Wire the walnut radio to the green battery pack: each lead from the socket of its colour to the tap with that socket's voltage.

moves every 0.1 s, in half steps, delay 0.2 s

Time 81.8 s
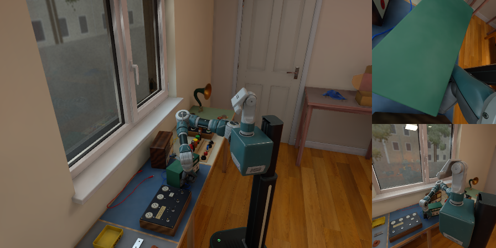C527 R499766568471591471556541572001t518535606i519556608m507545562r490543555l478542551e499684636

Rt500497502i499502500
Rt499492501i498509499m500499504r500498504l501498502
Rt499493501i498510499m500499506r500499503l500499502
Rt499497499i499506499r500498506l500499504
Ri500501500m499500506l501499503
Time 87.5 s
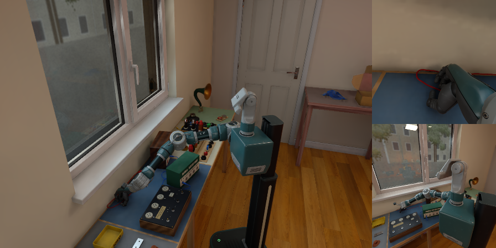C527 R404774535472591469426500567011t518529606i518566607m506543574r490540566l479539560e491697588

R502504500
Ri500495500
R502502498i500495500
R504502498i500495500
Rt499502500i500495500
Rt499503500i500495500
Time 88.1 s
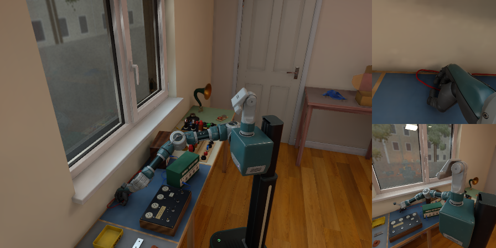C527 R403774535472591469426500567004t518533607i518560608m506543574r490540566l479539560e491697588

R504500500i500495500
Rt500503500i501495500
Rt500503500
Rt499503500
Rt499503500i500495499
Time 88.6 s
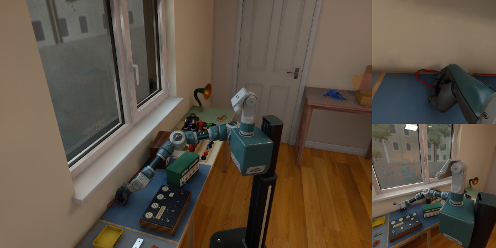C527 R404774535472591469426500567000t518536606i519553608m506543574r490540566l479539560e491697588

R502502500t499504500
Rt500504500
R502502500t500504498i501496497
R502502500t501511493i503489492m500500498r500501498l500501498
Rt502518488i504484486m500500497r500500497l501500497
Rt502520487i504482485m500500497r500500497l501501497
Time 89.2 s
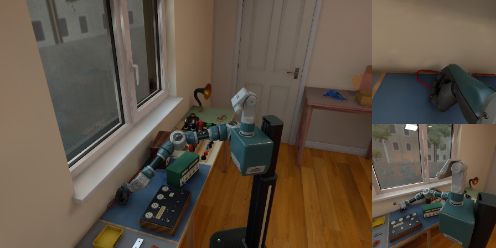C527 R404774535472591469426500567000t518538607i519551609m506543574r490540566l479539560e491697588

Rm500500497r500500497l501501497
Rm500500497r500500497
Ri504482485m500500497r500500497l500500498
Rm500500497r500500497l500500498
Rm500500497l500500498
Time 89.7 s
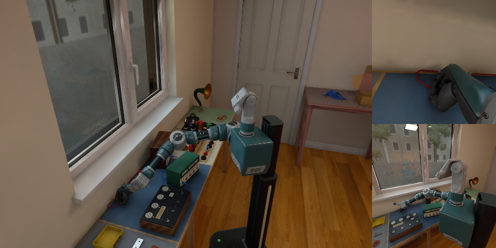C527 R404774535472591469426500567000t518538607i519551608m506544569r490540561l479540555e491697588

R504498500m500500497r500501497l500501498
R506492499500500502500m500500497l500501498
R514478501498498502500
R523458506498496502500t502518488i504483486m500501498r500501499l500501499
R531440511500494500500t501514492i503487490m500501498r500501499l500501499
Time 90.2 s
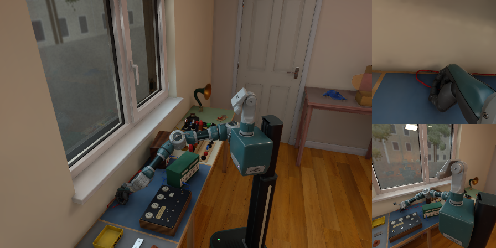C527 R405773535472591468425500567000t518539607i519551609m507544564r490541557l478541552e490695590

R542432516500492500500t501509494i502490493r500501499l500501499
R537444513500494500500t501510494i502489492m500501499r500501499
R521470506t501513493i503488491r499501499
Rt501515491i503486489
Rt501510494i502490493
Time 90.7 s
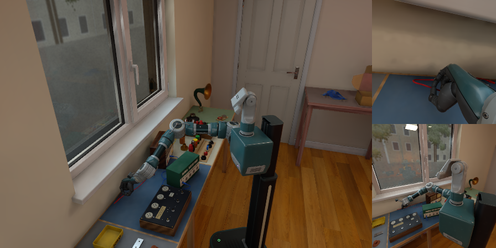C527 R412759539472590467422499563000t518538607i520551609m507545562r490542556l478542551e490684602

Rr500501500
hold
hold
Rm500500501
R504496500500498500500
R512486503
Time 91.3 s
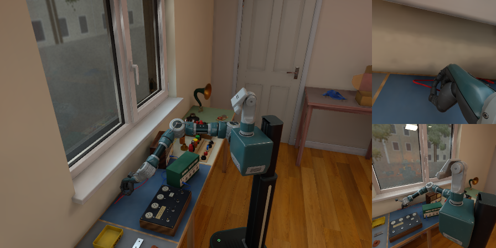C527 R412759539473590467422500563000t518538607i519551609m507545562r490543556l478543551e490684602

R525468508500496500500
R544442516500494500500
R559420527502490500500
R566398538507488505500t501511494
R568384546511486513500t501513493i503488491
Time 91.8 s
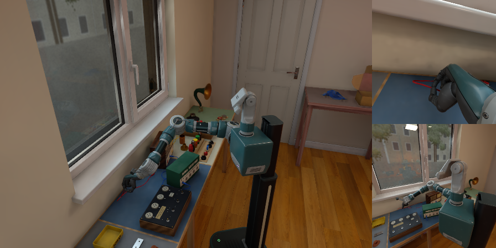C527 R418751541474590466420500560000t518538607i519551609m507545563r490543556l478543551e492675612

R565374556514484521500t501514491i503486489e548422586
R558370565514482525500t502516490i504484488e558428591
R547368574514482525500t502518488i504483486e569440594
R535372577514484525500t502520487i504482485e575456596
R523376574514484525500e574472588
